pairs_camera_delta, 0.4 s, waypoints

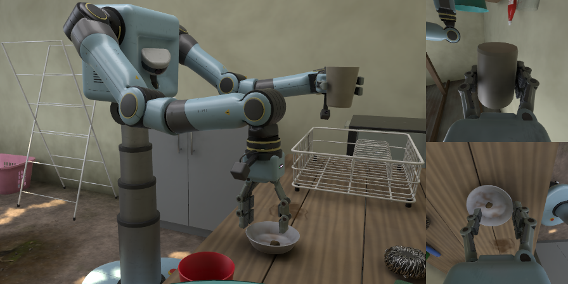R 101 162 688, 4 98 18, -85 -6 52, 63. L 326 -141 881, -6 22 -97, 100 2 -6, 71. Camera 348, 0 -98 -21

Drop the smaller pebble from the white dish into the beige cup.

R: position x=+17 y=-13 z=-14 | L: position x=+0 y=+0 z=+0 grip=-1
